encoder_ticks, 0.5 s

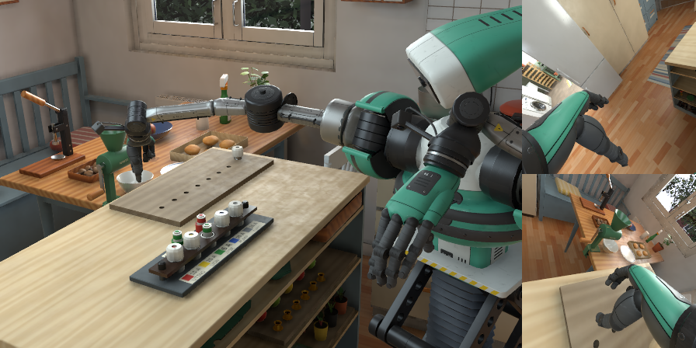R joints 117 75 -127 37 -110 78 -99, 332 -831 101, -2 1 -100, -45 -89 0, 56, tips 15 11 124, 23 82 125, 6 82 125, -10 40 66, -22 39 59. L joints 109 58 -68 121 80 -98 60, 443 170 298, 0 0 -100, -100 0 0, 96, tips 15 12 123, 21 -106 124, 4 -106 125, -13 -107 122, -28 -104 102. Torso joints 261. Base. Camera 1086 639 747, -59 -72 -38, -77 64 -2
3382,2900,602,2464,795,2935,924,56,15,11,124,23,82,125,6,82,125,-10,40,66,-22,39,59,3285,2707,1278,3429,2956,938,2734,96,15,12,123,21,-106,124,4,-106,125,-13,-107,122,-28,-104,102,261,0,0,2048

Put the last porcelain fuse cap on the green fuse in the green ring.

3332,2912,614,2427,831,2821,814,56,14,11,124,23,82,125,6,83,125,-10,40,65,-21,39,59,3284,2708,1278,3429,2955,938,2734,96,15,12,123,21,-106,124,4,-106,125,-13,-107,122,-28,-104,102,261,0,0,2048
